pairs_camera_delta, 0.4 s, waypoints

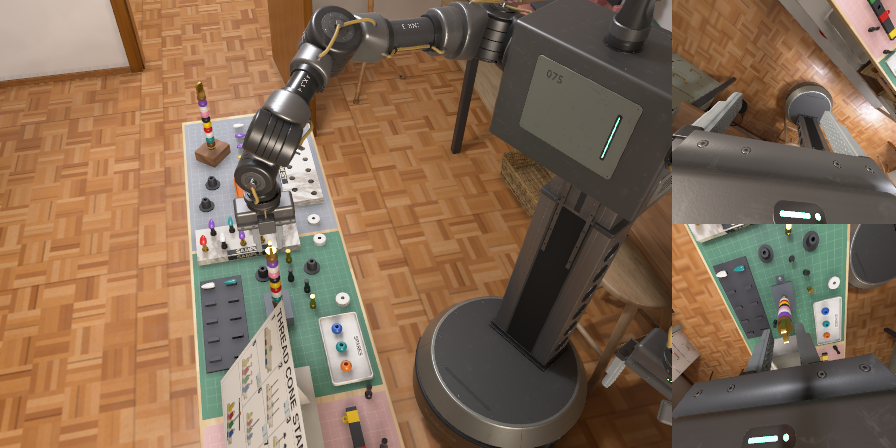R -136 39 1188, 1 67 74, 98 -15 13, 31. L 426 252 794, 0 67 74, -63 -57 52, 110. Camera 1160, 0 -67 -74

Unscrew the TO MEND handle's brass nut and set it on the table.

R: position x=+1 y=+3 z=+3 rotation rx=-0.1 ry=-0.3 rz=-0.4 grip=-31 | L: position x=+0 y=+0 z=+0
